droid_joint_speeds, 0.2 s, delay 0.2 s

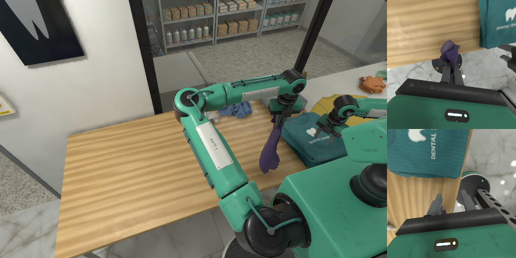R joints 100 76 -101 138 -90 87 -49, 380 -320 221, -1 0 -100, -94 -35 0, 48. L joints 107 12 -87 106 109 -87 75, 434 -73 361, -3 -8 -100, -34 -94 9, 7. Torso joints 675. Base. Camera -24 441 990, 64 -19 -74, -30 -95 -2

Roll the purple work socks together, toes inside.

[0.00, 0.00, 0.00, 0.00, 0.00, 0.00, 0.00, 0.56, -0.18, 0.24, -0.05, 0.16, -0.15, 0.16, -0.10, 0.94, 0.000, 0.000, 0.000, 0.00]
